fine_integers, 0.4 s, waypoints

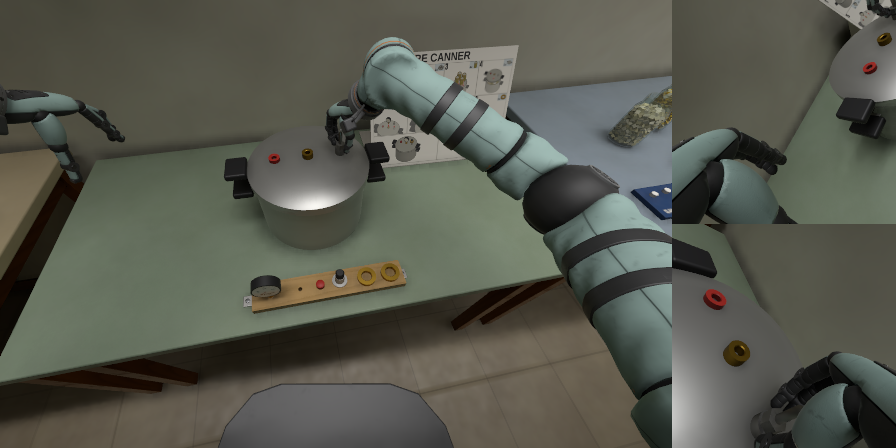R 626 -10 213, 0 -1 -100, 79 61 0, 23, tips 12 21 105, 18 57 105, 3 57 105. L 477 361 312, 0 0 -100, -99 17 0, 79, tips 13 6 105, 18 -85 106, 3 -85 105. Base. Head 0 45. Camera 162 1 577, 58 0 -82, 0 -100 0
62555,-1033,21335,13907,28122,-90,2276,1237,2140,10489,1777,5693,10518,307,5660,10526,47719,36139,31157,-20230,24018,-39,7856,1302,643,10451,1766,-8477,10568,338,-8470,10539,0,0,0,-20,7850

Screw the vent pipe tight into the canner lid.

62735,-971,21416,1929,31370,-39,1350,1237,2841,10489,1777,5293,10518,307,5160,10526,47722,36136,31152,-20227,24015,-32,7909,1245,729,10443,1758,-8514,10549,347,-8437,10527,8,0,-3,-25,7855
